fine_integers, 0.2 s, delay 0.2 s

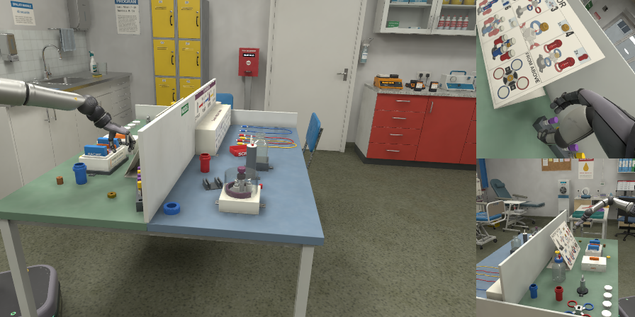R 565 -300 147, 2 -1 -100, 100 -7 2, 40, tips 12 13 104, 20 66 106, 5 66 105, -8 34 55. Base. Camera 471 -1561 560, 39 85 -34, 91 -40 3
56517,-30013,14699,22782,21322,49,4009,1226,1303,10438,1987,6581,10560,536,6564,10510,-811,3387,5514,0,0,0

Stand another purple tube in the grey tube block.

59623,-34037,12573,23527,20682,21,4035,1237,1279,10439,1983,6587,10558,489,6614,10506,-813,3386,5524,-3,-1,0
